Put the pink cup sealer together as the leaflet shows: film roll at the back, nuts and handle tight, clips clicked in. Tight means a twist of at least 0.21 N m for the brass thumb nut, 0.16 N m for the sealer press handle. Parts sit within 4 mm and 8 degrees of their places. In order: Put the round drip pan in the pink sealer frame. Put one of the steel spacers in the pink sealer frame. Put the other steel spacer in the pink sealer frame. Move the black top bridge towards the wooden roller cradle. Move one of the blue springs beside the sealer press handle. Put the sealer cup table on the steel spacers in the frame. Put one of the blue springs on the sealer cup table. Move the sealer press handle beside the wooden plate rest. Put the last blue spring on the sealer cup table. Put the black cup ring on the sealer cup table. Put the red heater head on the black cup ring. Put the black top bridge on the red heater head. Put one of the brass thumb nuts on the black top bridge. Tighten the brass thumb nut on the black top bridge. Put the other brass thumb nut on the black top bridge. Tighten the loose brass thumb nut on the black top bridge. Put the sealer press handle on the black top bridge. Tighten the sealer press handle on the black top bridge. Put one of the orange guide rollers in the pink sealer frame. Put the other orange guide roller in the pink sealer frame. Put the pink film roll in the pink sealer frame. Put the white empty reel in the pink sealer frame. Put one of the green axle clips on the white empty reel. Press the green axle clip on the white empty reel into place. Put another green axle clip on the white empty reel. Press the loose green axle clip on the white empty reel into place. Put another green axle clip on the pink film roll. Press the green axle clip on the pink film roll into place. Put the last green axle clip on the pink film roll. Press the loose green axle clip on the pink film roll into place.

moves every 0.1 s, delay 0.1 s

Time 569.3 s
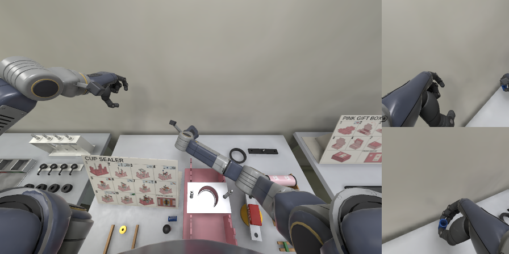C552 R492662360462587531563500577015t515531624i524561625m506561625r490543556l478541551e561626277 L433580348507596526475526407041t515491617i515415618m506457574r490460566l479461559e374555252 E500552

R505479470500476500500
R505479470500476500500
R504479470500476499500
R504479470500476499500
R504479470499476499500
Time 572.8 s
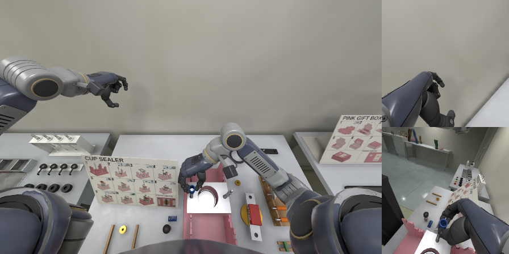C552 R501624277498591459400498499015t515531624i524561625m506561625r490543556l478541551e586620272 L433579348507596526475526407041t515491617i515415618m506457574r490460566l479461559e374555252 E500552

R501511499
R501510499
R501506499
hold
hold
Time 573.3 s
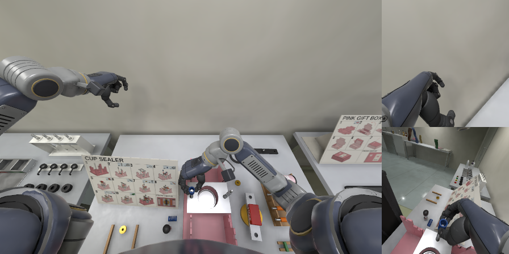C552 R501628277498591458400498499015t515531624i524561625m506560625r490543556l478541551e586622268 L433580348507596526475526407041t515491617i515415618m506457574r490460566l479461559e374555252 E500552

R501500499
R501502499
R501504499
R501505499
R501506499
R501505499
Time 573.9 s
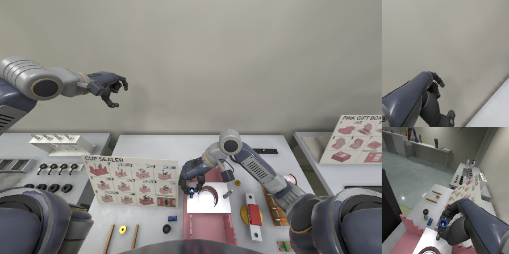C552 R501630277498591458400498499015t515531624i524561625m506560625r490543556l478541551e586623266 L433580348507596526475526407041t515491617i515415618m506457574r490460566l479461559e374555252 E500552

R501503499
Rt503519493i497489496
hold
hold
R500511499e502500495
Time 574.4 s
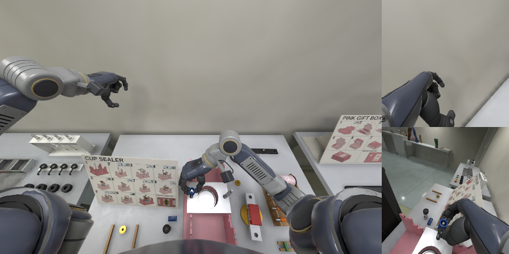C552 R501631277498591458400498499015t516531624i523561625m506560625r490543556l478541551e586623265 L433580348507596526475526407041t515491617i515415618m506457574r490460566l479461559e374555252 E500552

R501524499
R501531499
R501532499500500500500t501519494m500491496
R501531499
R501528499
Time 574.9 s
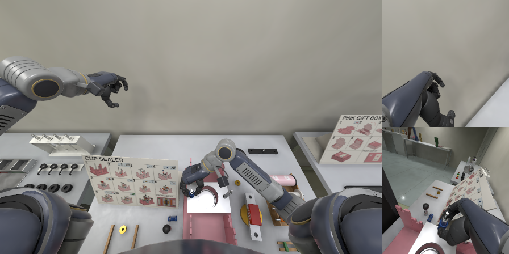C552 R501647277498591458400498499015t516530624i523561625m506560625r490543556l478541551e586625257 L433580348507596526475526407041t515491617i515415618m506457574r490460566l479461559e374556252 E500552

R501521499
R501514499
R501507499
R501502499
hold
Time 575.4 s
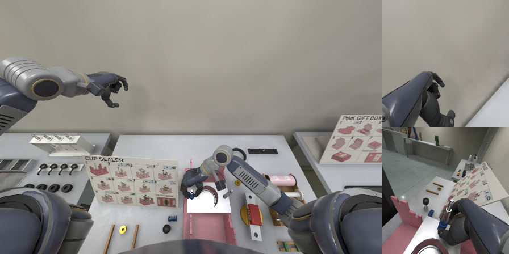C552 R501654277498591458400498499015t516530624i523561625m506560625r490543556l478541551e587625254 L433580348507596526475526407041t515491617i515415618m506457574r490460566l479461559e374555252 E500552

Rt500519494
Rt500515496i499492498m500493497
R501499499t500505499i500497499m500498499
R502498499t501499500i500501500m500501500
Rt501498500i500502500m500502500
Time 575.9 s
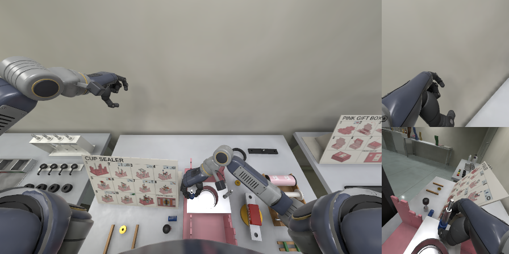C552 R501654277498591458400498499017t516529624i523562625m506561626r490543556l478541551e587625254 L433580348507596526475526407041t515491617i515415618m506457574r490460566l479461559e374556252 E500552

R501496500t500497500i499503500m500503500
R501484504t500496500i499504500m500504500
R501469509t500489500i500513500m500514500r500498504l500499501
R501458509t499484500i501517500m500519500r500499504l501498505
R502453508500502499500t499487500r500498507l500499504
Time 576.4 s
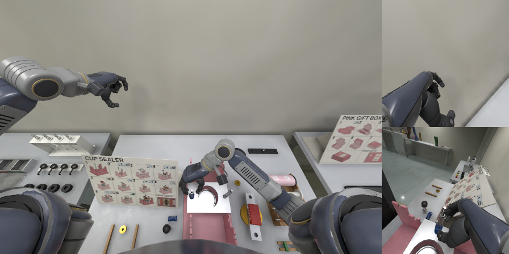C552 R502642280498591458400498499042t516518624i523575626m506575626r490541559l478540553e585625261 L433580348506596526475526407041t515491617i515415618m506457574r490460566l479461559e374556252 E500552

R504459515502509498500l500499503
R506468524505516497500r500500503l500500502
R508477530506520496500i500501500r500500502e509488517
R508483533506522495500r500500502l501500502
R508486534506523495500r500500502
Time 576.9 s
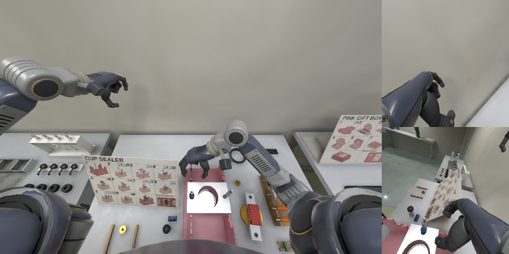C552 R504626294494594467404504529057t515511624i524582626m506583626r490541564l478540557e589619272 L433580348506596526475526407041t515491617i515415618m506457574r490460566l479461559e374555252 E500552

R508487533507522495500r500500502l500500502
R508487533507522495500l500500502
R507486533507522495500
R507486533507522495500
R507487533507522494500
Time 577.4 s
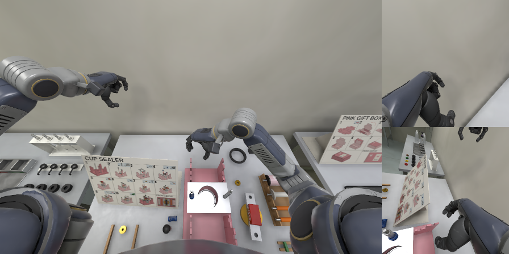C552 R508618314492598482425506566057t515511624i524582626m506583626r490541566l478539559e590613281 L433580348506596526475526407041t515491617i515415618m506457574r490460566l479461559e374555252 E500552

R507487533507522494500e499482524
R507487533507521495500e498482523
R507487531507520495500
R506488528506519496500
R505491521505515497500
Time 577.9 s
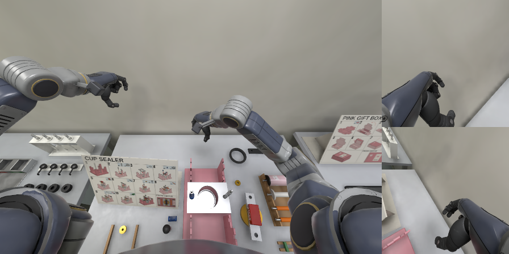C552 R511612332498600496457502590057t515511624i524582626m506583626r490541566l478539559e587604293 L433580348506596526475526407041t515491617i515415618m506457574r490460566l479461559e374555252 E500552

R504494514504510497500
R502496507502505498500
hold
hold
hold
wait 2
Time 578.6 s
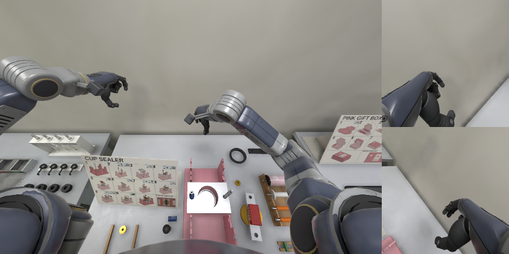C552 R512610337500600500466500594057t515511624i524582626m506583626r490541566l478539559e585601296 L433580348506596526475526407041t515491617i515415618m506457574r490460566l479461559e374555252 E500552

R501501498
hold
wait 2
B498501500
B491504500
B482508500
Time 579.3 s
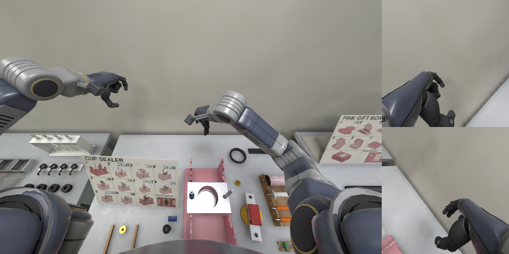C552 R512611336500600499466501594057t515511624i524582626m506583626r490541566l478539559e585602294 L433580348506597525475526407041t515491617i515415618m506457574r490460566l479461559e373555250 E500552

B473512500
B465515500
B457518500
B450521500
B445524500
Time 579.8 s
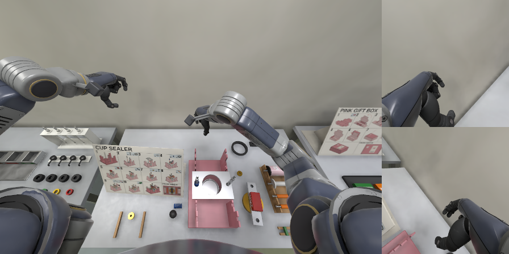C552 R512610336500600500466500594057t515511624i524582626m506583626r490541566l478539559e584602292 L433579347506596526475526407041t515491617i515415618m506457574r490460566l479461559e372555248 E500552

B442525500
B439526501
B438527501
B438527500
B441525500
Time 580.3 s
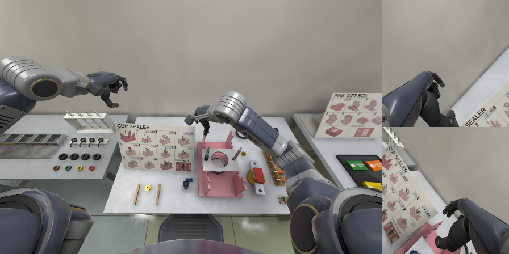C552 R512610336500600500466500594057t515511624i524582626m506583626r490541566l478539559e584602293 L433579348506596526475526407041t515491617i515415618m506457574r490460566l479461559e372555248 E500552

B444524500
B449522500
B454519500
B462516501
B470513500
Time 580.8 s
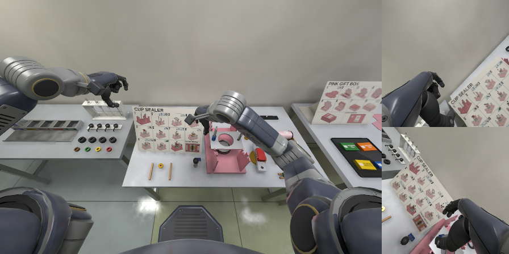C552 R512610337500600500466500594057t515511624i524582626m506583626r490541566l478539559e585602295 L433580348507596526475527407041t515491617i515415618m506457574r490460566l479461559e373555251 E500552

B478510500
B487506500
hold
hold
hold
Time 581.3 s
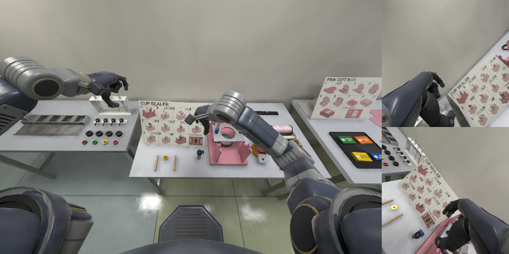C552 R513610337500600500466500594057t515511624i524582626m506583626r490541566l478539559e586602297 L434579348507596526475527407041t515491617i515415618m506457574r490460566l479461559e374555253 E500552

hold
hold
R500513496 L500498496
R501529498
R502540499
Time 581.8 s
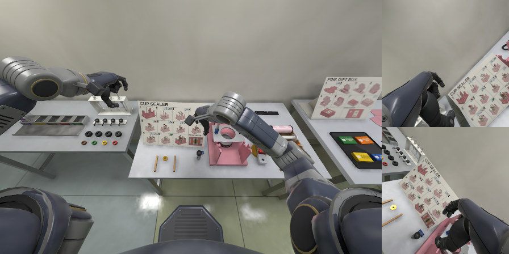C552 R512615336500600500466500594057t515511624i524582626m506583626r490541566l478539559e586606292 L433579348507596526475527407041t515491617i515415618m506457574r490460566l479461559e374555252 E500552

R502544498e505522472
R501546497e504521471
R501546497e502520471
R501546497e500518471
R501545497501500500500e499516473
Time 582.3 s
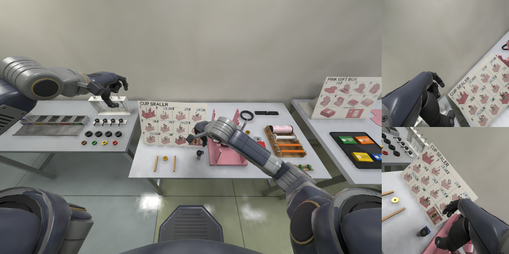C552 R513639336500600499466501594057t515511624i524582626m506583626r490541566l478539559e587617276 L433579348507596526475526407041t515491617i515415618m506457574r490460566l479461559e374555252 E500552

R500542497e499513476
R501537498e498510481
R501529498e498506486
R501520498
R501509499
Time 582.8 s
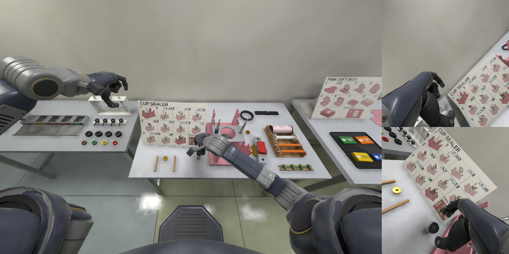C552 R512660335500600500466500594057t515511624i524582626m506583626r490541566l478539559e587622267 L433580348506596526475526407041t515491617i515415618m506457574r490460566l479461559e374555252 E500552

R501502499
hold
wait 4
R501499500
hold
hold
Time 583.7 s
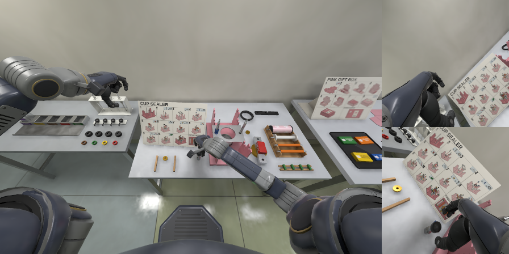C552 R513661335500600500466500594057t515511624i524582626m506583626r490541566l478539559e587622267 L433580348507596526475526407041t515491617i515415618m506457574r490460566l479461559e374555252 E500552

hold
R501513500t500509500i500492500m500491500
R501526501t500512500i500488500m500488500
R501527500500500501500t500512500i500488500m500487500
R501522500t500510500i500487500m500487500
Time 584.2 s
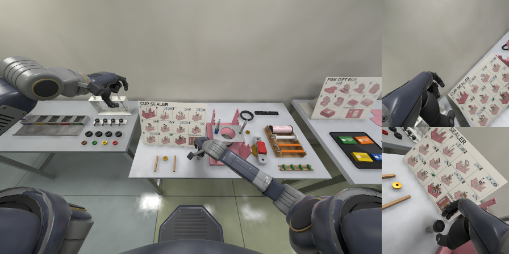C552 R513669336500600500466500594035t515521624i524572626m506572626r490541566l478539559e586624264 L433580348507596526475526407041t515491617i515415618m506457574r490460566l479461559e374555252 E500552

R501512499t500510500i500489500m500489500
R501503499t500509500i500494500m500494500
Rt501503499i499498499m500498499
Rt501511497i499495498m500495497r500500497l500500498
Rt502518494i498490496m499491495l501500497
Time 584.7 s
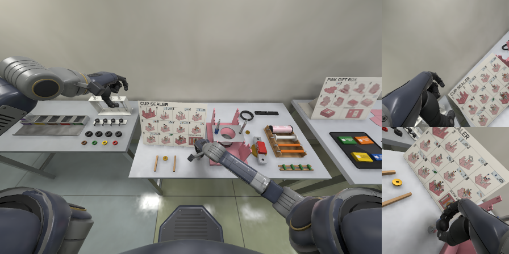C552 R513673336500600500466500594025t515525625i524565626m506565626r490541566l478539559e585624263 L433580348506596526475526407041t515491617i515415618m506457574r490460566l479461559e374555252 E500552

Rt502520494r500500497
Rt502521494i499488497m500489496r500500497l501501498
Ri499488497r500500497l501500498
Rr500500497l500500498
Rm499489496r500500497l500500498
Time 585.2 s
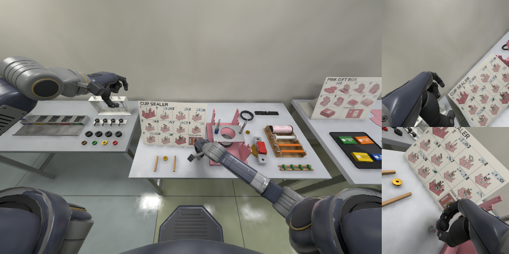C552 R513673336500600500466500594023t515526624i525564626m507564625r490540561l479540555e585624263 L433580348507596526475526407041t515491617i515415618m506457574r490460566l479461559e374555252 E500552

R500498499
R494486499500499500500r500501497l500501498
R484474499500497500500e497496519
R468477498500494500500e489495529
R454487498500492500500r499501498l500501498e480494534
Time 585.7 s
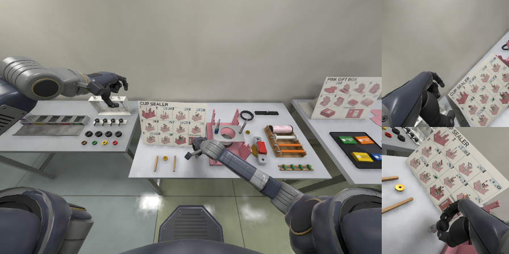C552 R505665335500600500461500592023t515526624i525564626m506564626r490541557l479541552e582623270 L433579348506596526475526407041t515491617i515415618m506457574r490460566l479461559e374555252 E500552

R448494498500491500500e474493536
R447495498501490500500e472491535
R448495498501490500500e469489534
R448495497500491501500e467486531
R448495497500491501500e464485528
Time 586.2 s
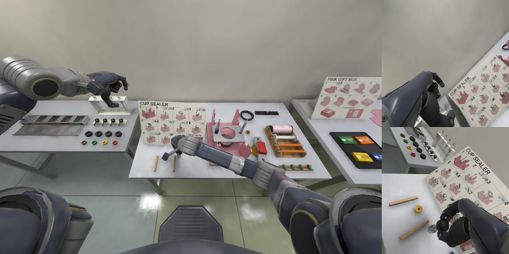C552 R476663334501600499445501584023t515526624i525564626m506564626r490542556l478542551e566617289 L433579348506596526475526407041t515491617i515415618m506457574r490460566l479461559e374555252 E500552

R448495498501490501500e462484525
R448495499501490501500e460483522
R448495499501491501500e457481517
R448495498501491501500e455480513
R449496498500491501500e455480508
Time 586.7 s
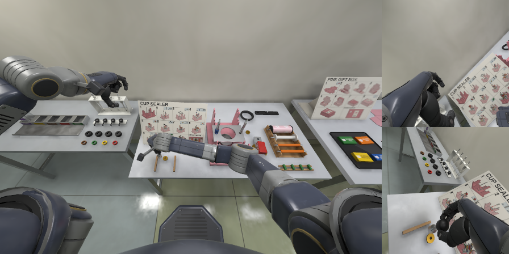C552 R447661333500600500431500573023t515526624i525564626m506564626r490542556l478542551e543607300 L433580348506596526475526407041t515491617i515415618m506457574r490460566l479461559e374555252 E500552

R453500499500491501500e455482502
R460506500501492501500e459485497
R475513500501495501500
R491516501
R500511502
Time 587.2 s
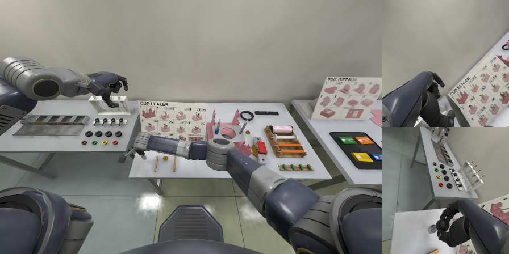C552 R429665333500600499423501564023t515526624i525564626m506564626r490542556l478542551e525601298 L434580348507596526475526407041t515491617i515415618m506457574r490460566l479461559e375555252 E500552

hold
hold
R502499499
hold
hold
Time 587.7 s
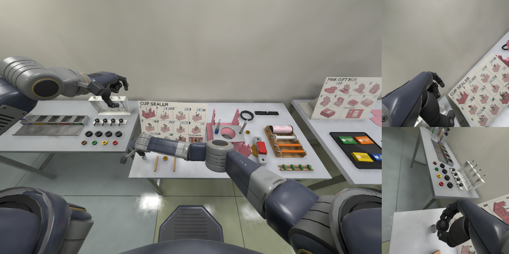C552 R429667333500600500423500564023t515526624i525564626m506564626r490542556l478542551e525602298 L434580348507596526475526407041t515491617i515415618m506457574r490460566l479461559e374555252 E500552

R501501500
R501504500
R500504499
R500504499499500500500
R501504499499500499500
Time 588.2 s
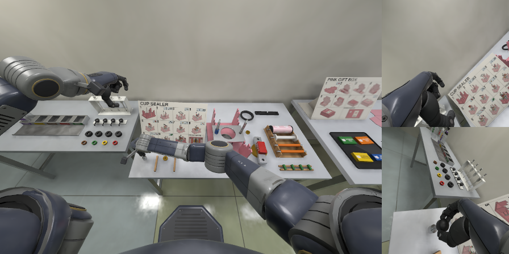C552 R429669333500600499423501564023t515526624i525564626m506564626r490542556l478542551e524602297 L434580348507596526475526407041t515491617i515415618m506457574r490460566l479461559e374555252 E500552

R501504500
R501504500
R500504499
R501505499
R501505499
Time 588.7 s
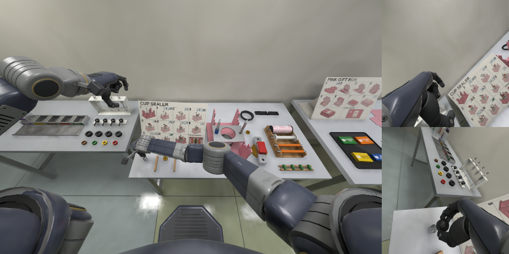C552 R429672333501600499423501564023t515526624i525564626m506564626r490542556l478542551e522602296 L434580348507596526475526407041t515491617i515415618m506457574r490460566l479461559e374555252 E500552

R501504499
R501499499
hold
hold
hold
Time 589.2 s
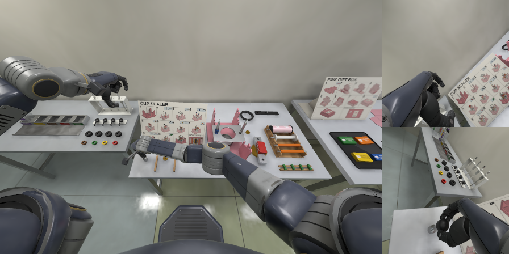C552 R428673333501600499423501564023t515526624i524564626m506564626r490542556l478542551e522602296 L434580348507596526475526407041t515491617i515415618m506457574r490460566l479461559e374555252 E500552

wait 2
Rt501520494m500491497r500501500
Rt501510498i499495499m500496499
Rt500499500i500501500m499500500r500499500
Rt500498500i500502500m500501500r500499500
Rt500498500i500503500m500503500
Rt500497500i500504500m500504500
Rt500492500i500509500m500510500r500499502l500499502
Rt500490500i500512500m500512500r500499506l500499503
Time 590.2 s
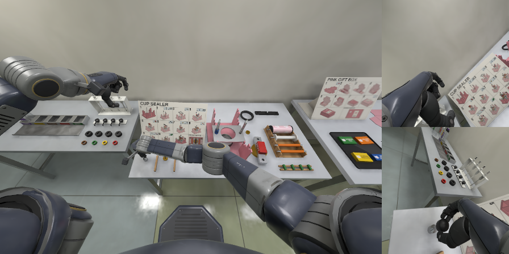C552 R428673333501600499423501564035t515520625i525570626m506570626r490541556l478541551e522602296 L434580348507596526475526407041t515491617i515415618m506457574r490460566l479461559e374555252 E500552

Rt500494500i499509500r500499505l501498506
Rl500500504
Rr500501504l500500502
Rr500500504l500500502
Rt500501500r500501503
